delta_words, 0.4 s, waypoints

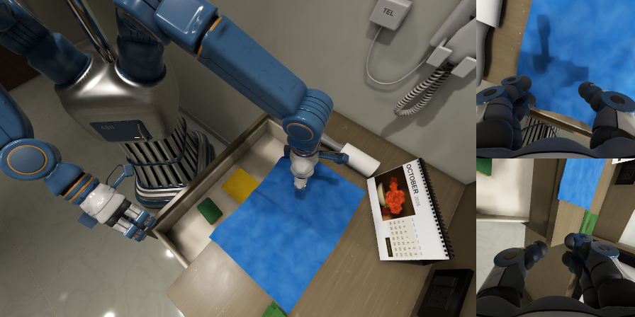R -220 470 96, 64 68 -36, 59 -73 -34, 20, tips 0 -22 116, 15 21 117, -15 20 117. L 160 512 244, 21 98 0, -28 6 -96, 61, tips 0 43 116, 15 -41 117, -15 -40 117. Camera 1420, -2 88 48, 100 2 0

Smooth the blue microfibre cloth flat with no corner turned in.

R right 0t500500500i500501500m500500500 L left 8 down 5 away 10 tipaway 5 cw 7 tipright 2 close 1t500500500i500500500m500501500
